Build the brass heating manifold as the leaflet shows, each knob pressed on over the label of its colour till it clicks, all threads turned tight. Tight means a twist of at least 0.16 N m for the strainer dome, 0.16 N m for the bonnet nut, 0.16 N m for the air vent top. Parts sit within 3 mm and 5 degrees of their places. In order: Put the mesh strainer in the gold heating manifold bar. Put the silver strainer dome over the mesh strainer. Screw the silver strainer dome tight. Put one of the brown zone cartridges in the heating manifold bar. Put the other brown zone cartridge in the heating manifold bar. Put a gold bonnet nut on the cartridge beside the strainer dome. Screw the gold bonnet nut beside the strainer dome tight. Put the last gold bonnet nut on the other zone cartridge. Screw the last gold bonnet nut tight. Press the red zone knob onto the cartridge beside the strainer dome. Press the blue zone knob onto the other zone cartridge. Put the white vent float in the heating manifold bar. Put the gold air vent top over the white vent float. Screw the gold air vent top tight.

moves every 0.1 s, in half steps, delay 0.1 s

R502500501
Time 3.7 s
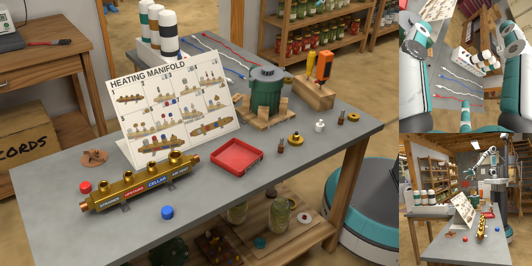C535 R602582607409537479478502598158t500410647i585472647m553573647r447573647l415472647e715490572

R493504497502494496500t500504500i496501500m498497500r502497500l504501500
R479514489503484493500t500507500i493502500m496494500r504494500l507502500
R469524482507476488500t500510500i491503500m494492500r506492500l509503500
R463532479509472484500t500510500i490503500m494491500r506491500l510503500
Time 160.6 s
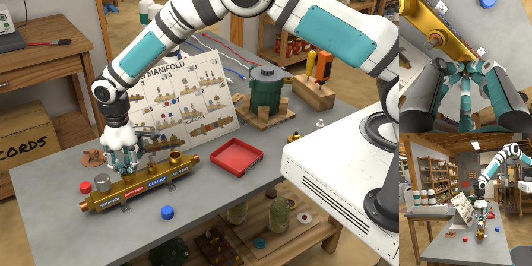C535 R443659441501600500418500443019t500483647i516495646m511514646r490514646l484495646e521535418

R503498499499394502500
R503498499500394500500
R503496499500396500500
R503498499500396500500
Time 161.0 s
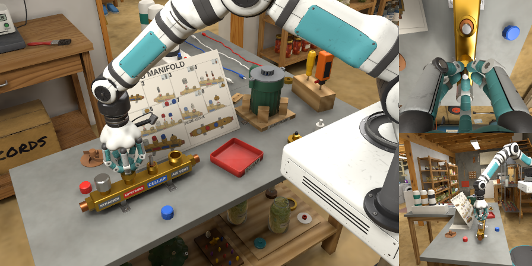C535 R443659441500600500482500402019t500483647i516495646m511514646r490514646l484495646e521535418

R504498500500396500500
R504498500500396500500
R503498499499396502500
R503498499499394502500
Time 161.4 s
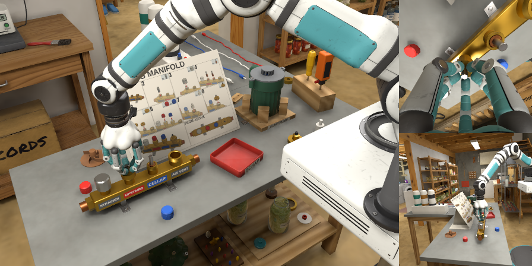C535 R443659441500600500557500418019t500483647i516495646m511514646r490514646l484495646e521535418

R503500499500402500500
R503512499500438500500
R503524499500484500500
R502518501500540500500
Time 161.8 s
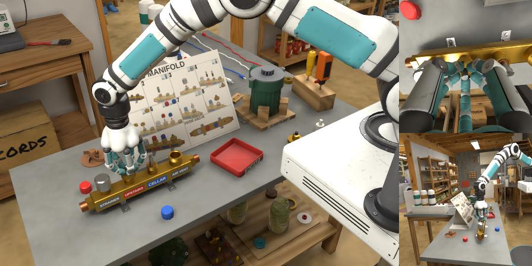C535 R443661441500600500587500451018t500484646i516495646m510514646r490514646l484496646e521536418

R504516500500584500500t500497501i502499501m501501501r498501501l498498501
R504516500500604500500t500496501i503498501l497498501
R504516500500608500500m501502501l497497501
R504516500500608500500t500496502i504498502
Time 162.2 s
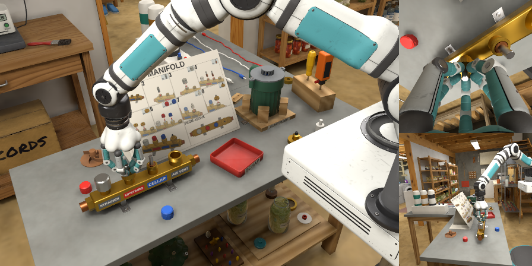C535 R443661441500600500537500407018t500483645i516495645m510513646r491514646l484495646e521536418

R504516502500606500500t500496502m501503502r497502502l496497502
R504516502501606498500t500495502i505498502r496502502
R504516500499608497500m501504502r496503502
R506516501500608500500r495503502l496498502
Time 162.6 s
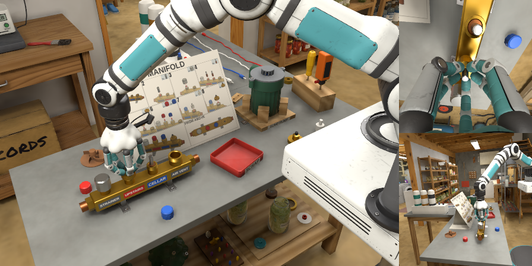C535 R443661441500600500461500408018t500483645i516494646m511513646r491514646l484494646e521537418

R505516502500608500500t500495503i505499503m501505503
R506516501500608500500r495503503l495498503
R506516501498608499500t500494503i506498503m501506503r495503503
R506516501498608499500t500494503r495503503
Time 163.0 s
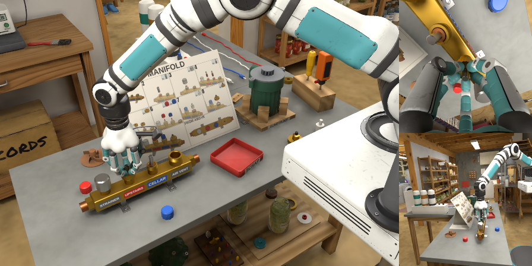C535 R443661441499600500407499462019t500482646i517494646m510513646r490515646l483494646e521536418

R506518501501608498500t500494503
R506518501501606498500t500494503i506499503m502506503l495499503
R506518501498606499500
R506518501498608499500t500494503r495503503
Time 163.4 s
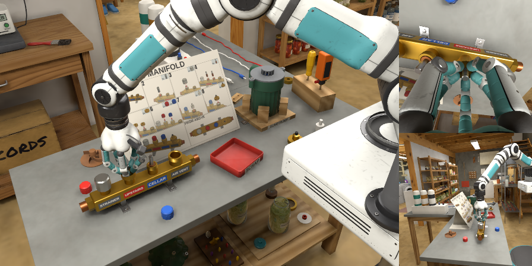C535 R442661441500600500407500538021t500482647i518494647m510515647r489515647l483493647e521536419

R507518499500608500500m503506502r495503502l494499502
R507518499501608498500
R507518499499608497500r495504502l494500502
R507518499500608500500
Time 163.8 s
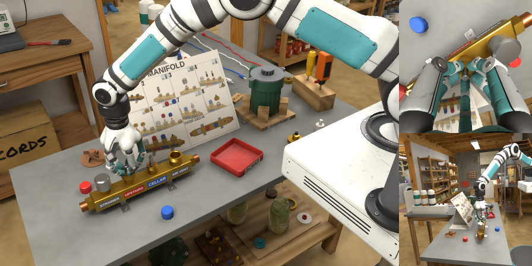C535 R442661441500600500461500592022t500481647i518494647m510517647r488515647l482493647e521537419

R507518499500608500500t500494502
R507518499500606500500m503503502r496503502l496500502
R507518499501606498500m503502502
R505518498499608497500i505500502r497503502
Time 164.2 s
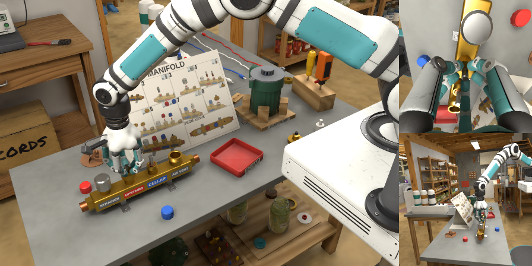C535 R443661441500600500537500593024t500480647i518494647m511517647r488516647l481494647e521536418

R505518498498608499500t500496502m503501502
R505518498500608500500t500501500
R505518498500608500500t500504499l498499502
R505518498500608500500t500505498m503500501r497501501
